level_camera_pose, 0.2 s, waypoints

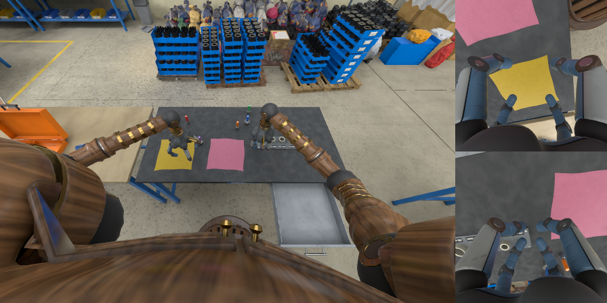R 194 797 513, 0 100 0, -60 0 80, 36, tips 0 -28 179, 28 0 179, 0 28 179, -28 0 179. L -252 796 472, 0 100 0, 45 0 -89, 110, tips 0 65 179, 65 0 179, 0 -65 179, -65 0 179. Base. Camera 1744, 0 86 50, 100 0 0
R549699378500600500440500580036t500500500i500500500m500500500r500500500 L437699368500600500545500411110t500500500i500500500m500500500r500500500 B500500500

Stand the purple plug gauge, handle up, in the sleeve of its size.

R548699378500600500440500580036i500500501m500500501r500500501 L437699368500600501545500411110 B540548517
